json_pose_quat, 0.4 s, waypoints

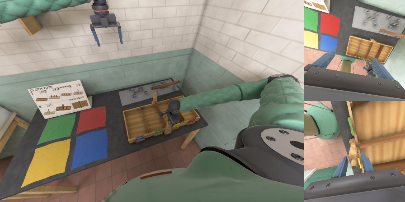R 457 -300 163, 0 0 -100, 100 -2 0, 40. L 795 -26 659, 0 0 -100, 0 -100 0, 110. Base. Head -20 48. Camera 140 -31 863, 62 -23 -75, -34 -94 0
{"right": {"position": [0.457, -0.300, 0.163], "rotation": [0.000, -0.714, -0.700, 0.000], "gripper": 0.040}, "left": {"position": [0.795, -0.026, 0.659], "rotation": [0.001, -1.000, 0.000, 0.001], "gripper": 0.110}, "base": [0.000, 0.000, 0.000], "head": [-0.350, 0.837]}

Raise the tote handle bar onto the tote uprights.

{"right": {"position": [0.470, -0.319, 0.222]}}
